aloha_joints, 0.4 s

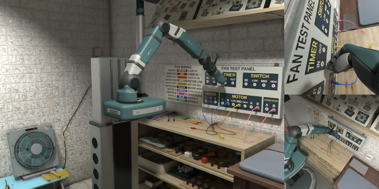R joints -78 27 98 12 115, 183 669 303, -37 83 -41, 74 0 -67, 0, tips 15 39 124, 17 49 125, 6 44 72. Torso joints 660. Base. Camera 1120 -815 457, -76 64 -14, 65 76 -1
[-1.354, 0.472, 1.708, 0.214, 2.011, 0.00, 0.015, 0.039, 0.124, 0.017, 0.049, 0.125, 0.006, 0.044, 0.072, 0.660, 0.000, 0.000, 0.000]

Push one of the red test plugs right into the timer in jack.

[-1.359, 0.507, 1.645, 0.241, 2.015, 0.00, 0.015, 0.043, 0.123, 0.018, 0.049, 0.125, 0.006, 0.044, 0.070, 0.660, 0.000, 0.000, 0.000]
